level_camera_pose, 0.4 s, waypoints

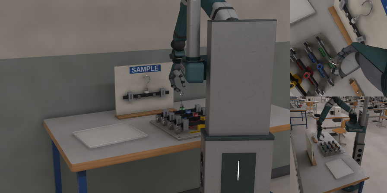R 190 403 1915, 40 80 -45, -53 60 59, 35, tips 15 22 124, 22 72 126, 4 72 125. Base. Camera 593, 0 23 97, 100 1 0
R547601729540580455447560559035t500500500i500500500m500500500 B500500500

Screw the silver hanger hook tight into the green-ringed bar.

R547601727560580505421560493035t500501500i500499500
